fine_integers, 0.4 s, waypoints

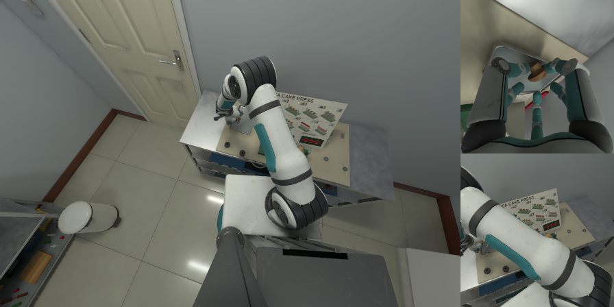R 643 195 76, 44 -27 -86, 67 -53 51, 52, tips 0 -34 146, 32 -11 147, 20 28 147, -20 28 147, -32 -10 146. Base. Camera 1 192 919, 40 2 -92, 6 -100 0
64341,19465,7596,23799,11792,3891,5207,0,-3398,14635,3246,-1072,14668,1987,2751,14657,-2010,2766,14670,-3235,-1007,14641,0,0,0

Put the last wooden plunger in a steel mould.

65922,18603,4685,23841,11766,3926,5248,0,-3394,14640,3231,-1078,14673,2003,2755,14652,-2026,2770,14665,-3220,-1013,14646,1,0,0
